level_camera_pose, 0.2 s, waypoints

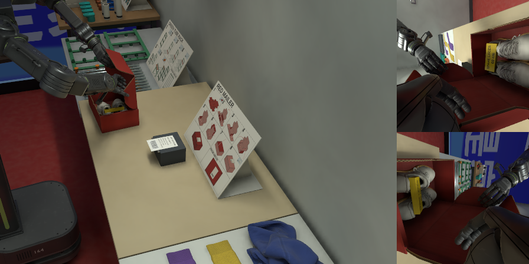R -286 1037 1659, 65 65 39, -50 -1 86, 36, tips 14 3 104, 17 50 105, 3 51 105, -11 59 102, -23 62 92. L -363 1036 1881, 75 65 10, -14 0 99, 31, tips 12 -6 104, 18 -50 105, 3 -49 106, -11 -64 102, -23 -62 92. Base. Camera 1241, 2 60 80, 100 -4 0
R429759665565565539450499586036t500500500i500500500m500500500r500500500l500500500 L409759720575565510486500599031t500500500i500500500m500500500r500500500l500500500 B500500500

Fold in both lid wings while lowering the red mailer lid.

R428759667569564534457499590029t498502500i500495500m500495500l500501500 L410759717575564516479501598025t501498500i500505500m500506500r500499500l500499500
